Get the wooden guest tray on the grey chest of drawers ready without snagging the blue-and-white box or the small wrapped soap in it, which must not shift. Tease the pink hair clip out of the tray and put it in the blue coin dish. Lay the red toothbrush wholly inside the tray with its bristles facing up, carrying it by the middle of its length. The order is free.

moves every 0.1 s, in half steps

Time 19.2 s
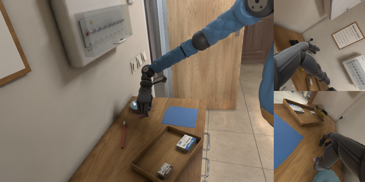C526 R492632452493600494463492407023t517518608i526574609m506543575r487540567e567552470 L538571297457489590590487541096t517513622i529394624m506393625r482393621e657585260

R493496506507536511500
R495498505509536510500
R493496506511536510500
R493498506508536508500
R493500506506534509500
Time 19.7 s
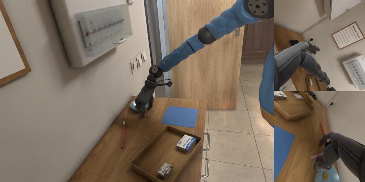C526 R489632454485599506435494424024t517518608i526574609m506543575r487540567e575548476 L538571297457489590590487541096t517513622i529394624m506393625r482393621e657585260

R493500506506530509500
R493498506506524509500e480458511
R495498505505518505500e475462507
R497496503503514503500e478472504
hold
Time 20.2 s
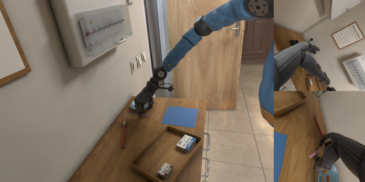C526 R487633456481597515421494439024t517518608i526574609m506543575r487540567e571538479 L538571297457489590590487542096t517513622i529394624m506393625r482393621e657585260

hold
R502498499500502500500
hold
R502496499
hold
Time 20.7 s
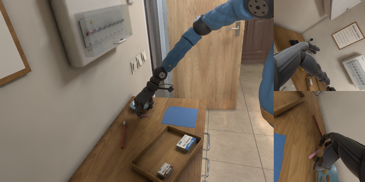C526 R486633456481597515420493441024t517518608i526574609m506543575r487540567e570538479 L538571297457489590590487542096t517513622i529394624m506393625r482393621e657585260

R504498499
R501506502
R500514506
R501518504500502500500
R502516501
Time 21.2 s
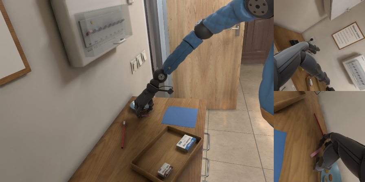C526 R486637457481597515419494441024t517518608i526574609m506543575r487540567e571542478 L538571297457489590590487542096t517513622i529394624m506393625r482393621e657585260

R502514499
R502510499
hold
hold
Rt500503500i500497500
R504498499t500505500i500495500
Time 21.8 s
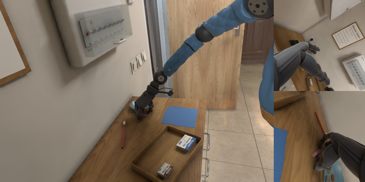C526 R486639457481597515419494441022t517519607i526573609m506543575r487540567e572545476 L538571297457489590590487542096t517513622i529394624m506393625r482393621e657585260

hold
Ri499495500
Rt500502500i499495500
Ri499495500
Rt500502500i499495500
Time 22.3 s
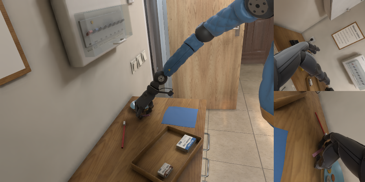C526 R486639457481597515419494441014t517524607i526565609m506543575r487540567e572545476 L538571297457489590590487542096t517513622i529394624m506393625r482393621e657585260

Rt500503500i499495500
Rt500504500i499495500
Rt500504500i499495500
Rt500504500i499495500
Rt500504500i499495500
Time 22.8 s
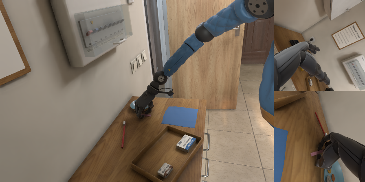C526 R486639457481597515419493441005t517529607i525557609m506543575r487540567e572545476 L538571297457489590590487542096t517513622i529394624m506393625r482393621e657585260

Ri499495500
Rt500503500i499495500
Rt500499500i500499500
Rt501503499i500497498m500500499r500500499
Rt501507497i499494496m500500497r500500497
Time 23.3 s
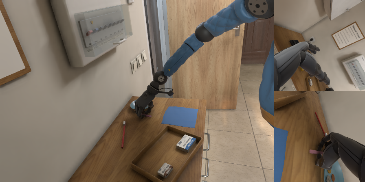C526 R486639457481597515419494441001t517531607i525554609m506544574r487540566e572545476 L538571297457489590590487542096t517513622i529394624m506393625r482393621e657585260

Rt501509496i499493495
Rm500500497r500500497
Rt501508497i499492496m500500497r500500497
Rt501505499i500495498m500500497r500500497
Rt501504499i500496498m500500497r500500497
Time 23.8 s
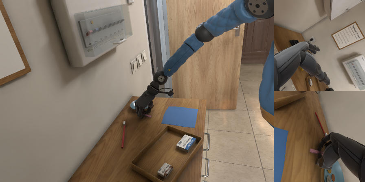C526 R486639457481597515419494441000t517532607i525553609m506544569r487540561e572545476 L538571297457489590590487542096t517513622i529394624m506393625r482393621e657585260

Ri500496498m500500497r500500497
R502496499m500500497
R502488499m500500497r500501498
R502478501
R502464499e499470513
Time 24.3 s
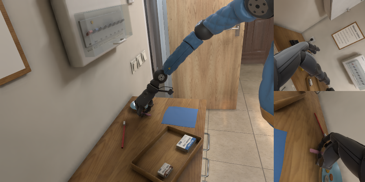C526 R486636458481597515419494441000t517532607i525553609m506544565r487541558e572543477 L538571297457489590590487542096t517513622i529394624m506393625r482393621e657585260

R502452501m500501499r500501499e506468515
R499444513e508464516
R495442530e510468514
R489460552e522504505
R485484570e525544492
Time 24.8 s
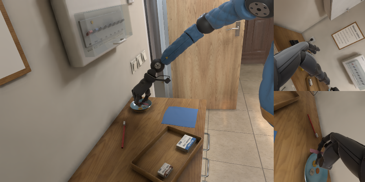C526 R484625466481597515419494441000t517532607i525553609m506545564r487542557e575537481 L538571297457489590590486542096t517513622i529394624m506393625r482393621e657585260

R487504569r500501500e514558482
R488512557t501505498i499495497r500501499e498550478
R492516541t501506498i499494497m500500499
R495514528502500501500t502507497i500493496
R498508515t501504499i499496498
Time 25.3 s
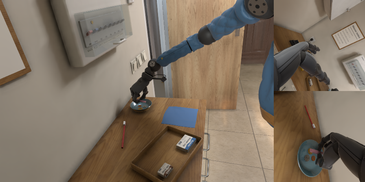C526 R481628479481597515419493441000t517532607i524553609m506545564r486543557e575549476 L538571297457489590590487542096t517513622i529394624m506393625r482393621e657585260

R502502506
hold
hold
R504510499m500500501
R504522499
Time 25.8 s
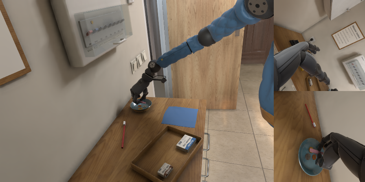C526 R481631479481597515419494441000t517532608i524553609m506545564r486543557e575550475 L538571297457489590590487542096t517513622i529394624m506393625r482393621e657585260

R502526499
R502524499
R504520499
R504512499t501503499i500497498
Rt500501500i500499500
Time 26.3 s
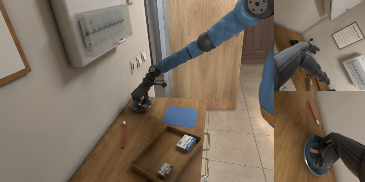C526 R481637479481597515419493441001t517532608i524553609m506545564r486543557e573556471 L538571297457489590590487542096t517513622i529394624m506393625r482393621e657585260

R502498499t500499500i500501500
Rt500498500
Rt500498500i500502500
Rt500497500i500503500
Rt500496500i500504500
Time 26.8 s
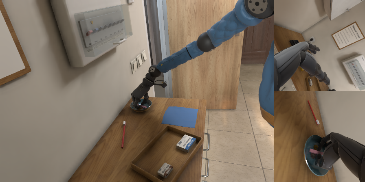C526 R481637479481597515419493441005t517529608i525556609m506545564r486543557e573556471 L538571297457489590590487542096t517513622i529394624m506393625r482393621e657585260

Rt500498500i500506500m500499504r500499504
Rt500502500m500499507r500499505
Rm500499507r500499505
Rm500500506r500499505
Rt501502500r500499505
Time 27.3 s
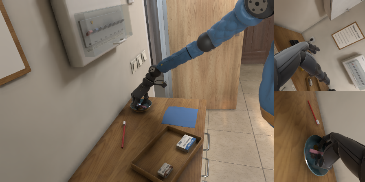C526 R481637479481597516419493441006t517530608i525561609m506543573r487541563e573556471 L538571297457489590590487542096t517513622i529394624m506393625r482393621e657585260

Rm500500503r500499504
hold
hold
hold
R502482499
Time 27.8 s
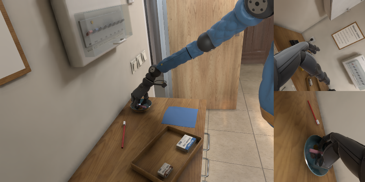C526 R481637479481597515419493441005t517531608i525561609m506543575r487540566e573556471 L538571297457489590590487542096t517513622i529394624m506393625r482393621e657585260

R502466499
R501450498498504501500
R499442490494508500500t500497500i500503500
R493448473487516499500i501504500
R488464460483526498500t500497500
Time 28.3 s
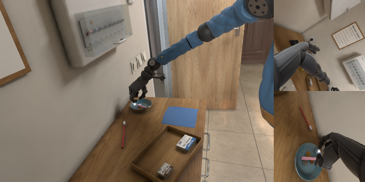C526 R479625476483598511414490450008t517529608i526564609m506543575r487540566e575546477 L538571297457489590590487542096t517513622i529394624m506393625r482393621e657585260

R484482455481530497500e486470508
R484494455479530497500e478478502
R484500455479532499500e469472500
R485500456479530499500e456464497
R488500462483520498500e459462494
